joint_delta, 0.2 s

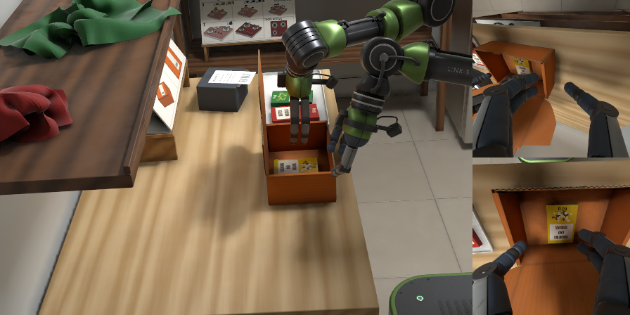R joints -35 12 84 -36 -111 -65, 481 -14 103, 8 5 -100, -6 100 4, 80, tips 0 -48 145, 12 50 147, -12 48 147. L joints -7 -20 122 -22 -85 -80, 408 179 135, 32 -34 -88, 12 94 -32, 40, tips 0 29 146, 12 -28 147, -12 -28 147. Torso joints 744. Base. Camera 525 1421 912, 6 -85 -52, -100 -2 -8

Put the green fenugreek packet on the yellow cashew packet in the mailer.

R571444602485501415497t500500501i500497500m500499500 L501501499501500499501t500500500i500499500m500500500 B500500500
